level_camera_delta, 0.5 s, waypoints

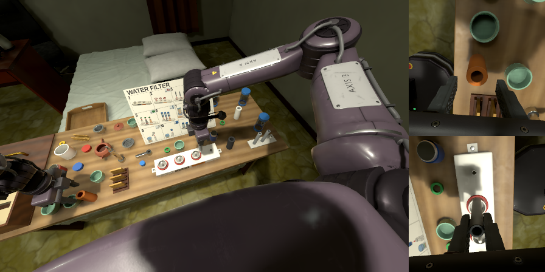R -17 534 320, 1 100 0, 31 0 -95, 17. L -503 581 113, 0 100 0, -31 1 95, 53. Base. Camera 1481, 0 84 54, 100 0 0

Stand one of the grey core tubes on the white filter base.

R474504493500500502494 L501500500500500500500 B500500500
